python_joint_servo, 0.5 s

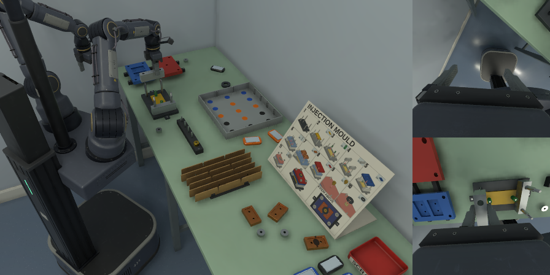R joints -52 64 -50 67 26 71 39, 542 23 150, 1 -1 -100, -48 -88 0, 26. L joints 11 4 10 124 -26 54 14, 331 260 160, 0 0 -100, 0 -100 0, 110. Torso joints 503. Base. Camera -502 -1065 1058, 59 44 -67, 60 -80 0
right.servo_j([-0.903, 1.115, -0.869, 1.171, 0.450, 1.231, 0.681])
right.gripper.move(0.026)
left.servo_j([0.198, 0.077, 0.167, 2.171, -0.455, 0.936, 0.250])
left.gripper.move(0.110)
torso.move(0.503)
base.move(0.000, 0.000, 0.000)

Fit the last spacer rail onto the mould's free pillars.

right.servo_j([-0.899, 1.122, -0.862, 1.183, 0.453, 1.213, 0.677])
right.gripper.move(0.000)
